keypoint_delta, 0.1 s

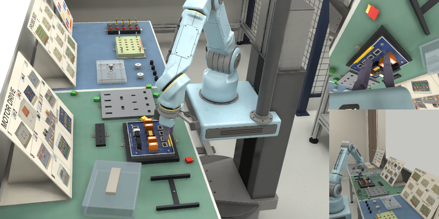R 34 770 1039, -5 100 3, -37 1 -93, 28. Base. Camera 852, 2 54 84, 100 -4 0

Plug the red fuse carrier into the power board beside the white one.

R514500486522500496550500489 B500500500
